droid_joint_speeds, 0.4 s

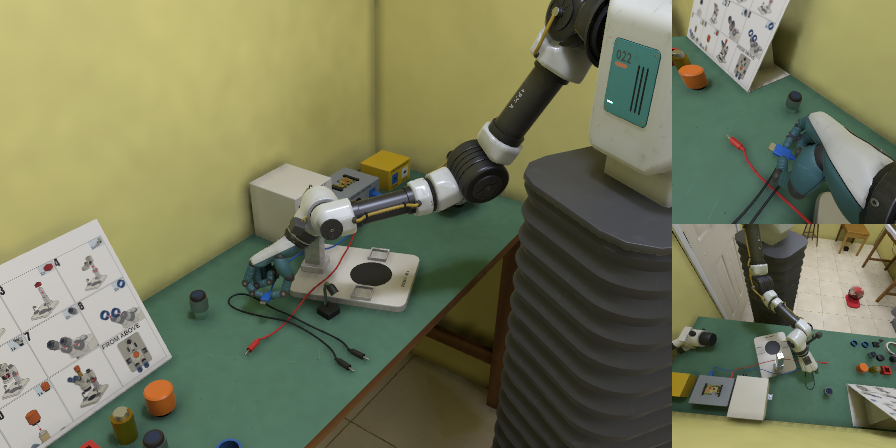R joints 16 17 66 19 -42 33, 547 -368 770, 20 35 -92, 84 -55 -3, 5, tips 18 33 106, 18 61 108, 6 45 64, -10 42 56, -22 42 51. Torso joints 418. Base. Camera 757 680 1570, -28 -81 -51, -94 35 -4

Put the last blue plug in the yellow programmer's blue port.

[0.00, 0.37, 0.46, 0.13, -0.74, 0.70, 1.00, 0.000, 0.002, 0.000, 0.000, 0.000, 0.000, 0.000, 0.000, -0.003, 0.000, 0.000, 0.000, 0.000, 0.000, 0.000, 0.000, 0.000, 0.000, 0.000]
